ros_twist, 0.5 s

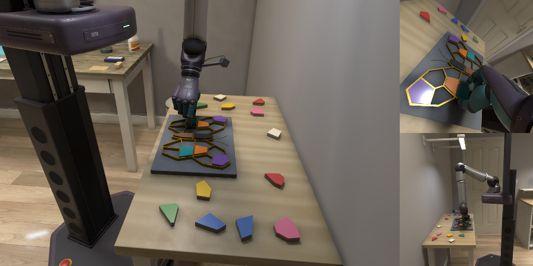R 326 138 39, 0 0 -100, 19 -98 0, 23, tips 15 18 124, 15 68 126, 7 45 63, -10 42 56, -22 42 51. Base. Camera 614 -515 444, -31 78 -54, 93 38 2

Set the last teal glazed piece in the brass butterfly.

twist: {linear: {x: 0.000, y: 0.000, z: 0.014}, angular: {x: 0.00, y: 0.00, z: 0.00}}
gripper: {position: 0.033}
thumb: {thumb_x: -0.003, thumb_y: -0.034, thumb_z: 0.004}
index: {index_x: -0.003, index_y: 0.041, index_z: 0.005}
middle: {middle_x: 0.000, middle_y: 0.000, middle_z: 0.002}
ring: {ring_x: 0.000, ring_y: 0.000, ring_z: 0.000}
little: {little_x: -0.001, little_y: 0.000, little_z: 0.002}
cmd_vel: {linear: {x: 0.000, y: 0.000}, angular: {z: 0.000}}
